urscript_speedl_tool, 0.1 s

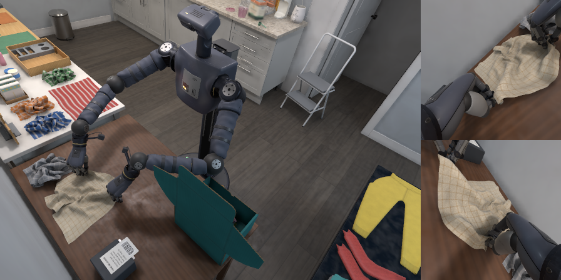R -493 1031 737, 6 100 -1, -11 0 -99, 0, tips 15 40 124, 22 50 126, 6 50 125, -12 47 122, -27 49 110. L -299 995 602, -3 100 4, 81 0 58, 0, tips 15 -42 121, 21 -48 125, 5 -41 122, -12 -47 122, -28 -49 109. Base. Camera 1057, 8 71 70, 99 -11 0

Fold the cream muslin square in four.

speedl(in_tool([0.001, -0.032, -0.041, 0.03, -0.08, 0.09]), a=5) # right
rq_move(255) # right
set_thumb([0.000, 0.000, 0.000]) # right
set_index([0.000, 0.000, 0.000]) # right
set_middle([0.000, 0.000, 0.000]) # right
set_ring([0.000, 0.000, 0.000]) # right
set_little([0.000, 0.000, 0.000]) # right
speedl(in_tool([0.000, 0.000, 0.000, 0.00, 0.00, 0.00]), a=5) # left
rq_move(255) # left
set_thumb([0.000, 0.000, 0.000]) # left
set_index([0.000, 0.000, 0.000]) # left
set_middle([0.000, 0.000, 0.000]) # left
set_ring([0.000, 0.000, 0.000]) # left
set_little([0.000, 0.000, 0.000]) # left
set_base([0.000, 0.000, 0.00])
